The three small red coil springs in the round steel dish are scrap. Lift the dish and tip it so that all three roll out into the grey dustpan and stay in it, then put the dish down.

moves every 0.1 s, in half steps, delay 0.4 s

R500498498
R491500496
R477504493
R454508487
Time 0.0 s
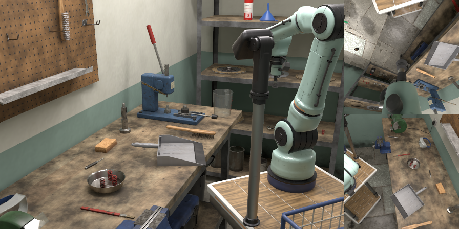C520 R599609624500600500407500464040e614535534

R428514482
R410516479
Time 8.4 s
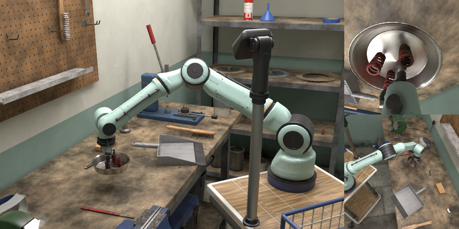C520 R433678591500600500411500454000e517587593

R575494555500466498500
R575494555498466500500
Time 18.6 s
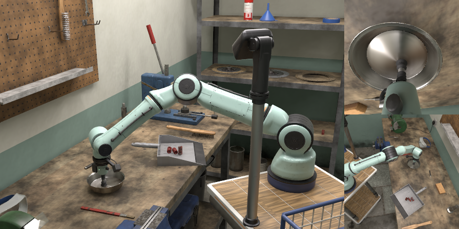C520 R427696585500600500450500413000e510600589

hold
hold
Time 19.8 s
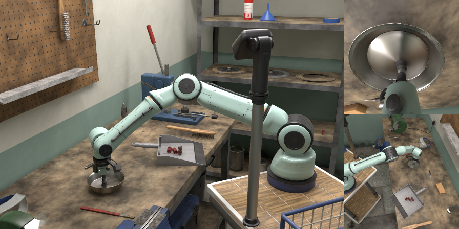C520 R427696585500600500450500413040e510600590

R519414498500518500500
R530416494500518500500
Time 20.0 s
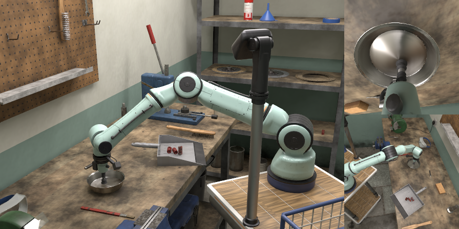C520 R427692585500600500449500414040e511599590

R542422494500518500500
R554432492500516500500
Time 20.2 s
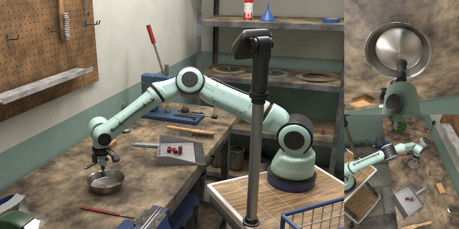C520 R427684585500600500445500416040e513594590

R561444491500514500500
R551460491500510498500
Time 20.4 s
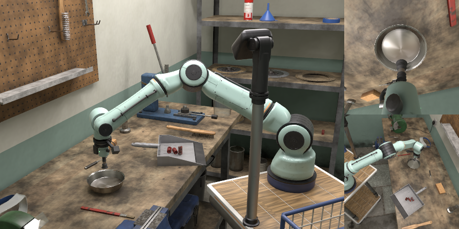C520 R430674585500600500440500420040e516588590

R536476493
R519488496500502500500
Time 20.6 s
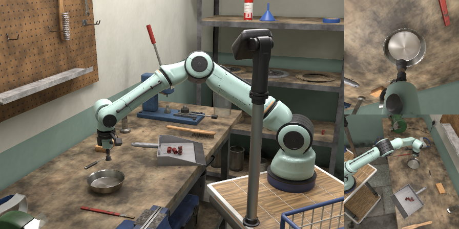C520 R435666584500600500434500425040e520580589

hold
hold
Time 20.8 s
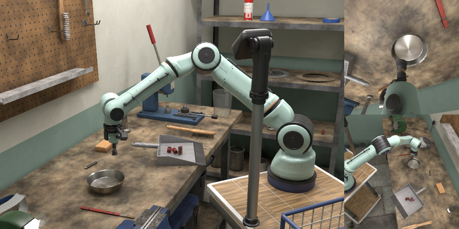C520 R441661584500600500431500428040e526572589

hold
hold
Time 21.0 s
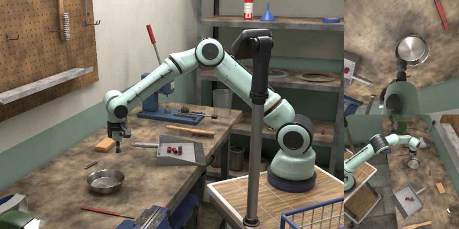C520 R444659583500600500430500429040e529568588

hold
hold
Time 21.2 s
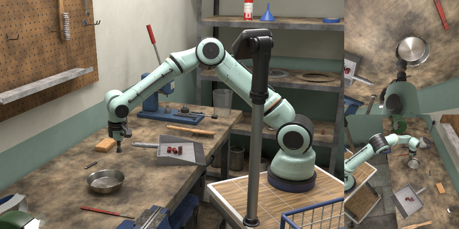C520 R444659583500600500429500429040e529567588

hold
hold
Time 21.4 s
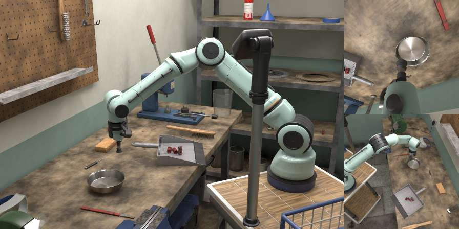C520 R444659583500600500429500429040e529567588

hold
hold
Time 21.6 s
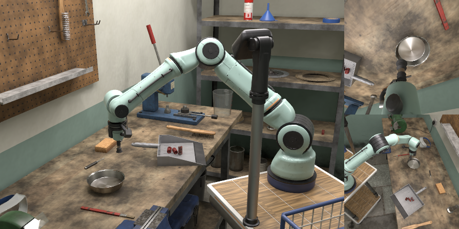C520 R444659583500600500429500429040e529567588

hold
hold
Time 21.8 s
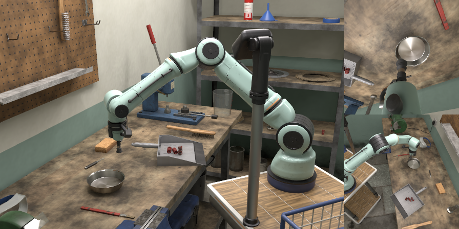C520 R444659583500600500429500429040e529567588

done
